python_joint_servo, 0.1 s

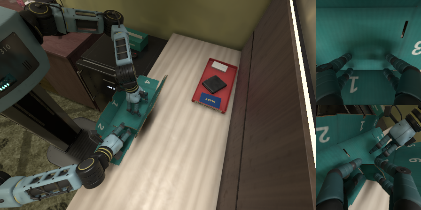R joints 42 23 -44 81 95 -71 -30, 499 24 921, -9 86 -51, 53 47 70, 24, tips 19 -20 131, 19 20 131, -19 19 131, -19 -20 131. L joints 71 47 -82 104 -114 81 148, 504 181 881, 20 0 -98, -2 100 0, 68, tips 18 42 131, 19 -42 131, -19 -42 131, -19 41 131. Torso joints 693. Base. Camera 711 -170 1534, -17 51 -84, 93 37 4
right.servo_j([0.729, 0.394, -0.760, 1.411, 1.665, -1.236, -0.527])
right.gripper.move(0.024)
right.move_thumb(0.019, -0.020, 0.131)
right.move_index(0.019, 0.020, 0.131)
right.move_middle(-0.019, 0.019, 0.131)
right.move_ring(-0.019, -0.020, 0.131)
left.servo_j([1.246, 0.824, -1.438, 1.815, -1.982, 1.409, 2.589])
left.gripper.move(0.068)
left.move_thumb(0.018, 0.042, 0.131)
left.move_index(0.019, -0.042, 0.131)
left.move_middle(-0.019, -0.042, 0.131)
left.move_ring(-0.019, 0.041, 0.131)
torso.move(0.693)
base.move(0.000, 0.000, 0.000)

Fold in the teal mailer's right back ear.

right.servo_j([0.748, 0.329, -0.789, 1.375, 1.632, -1.209, -0.507])
right.gripper.move(0.023)
right.move_thumb(0.019, -0.019, 0.131)
right.move_middle(-0.019, 0.020, 0.131)
left.servo_j([1.233, 0.825, -1.449, 1.813, -2.001, 1.389, 2.588])
left.gripper.move(0.053)
left.move_thumb(0.018, 0.039, 0.132)
left.move_index(0.019, -0.039, 0.132)
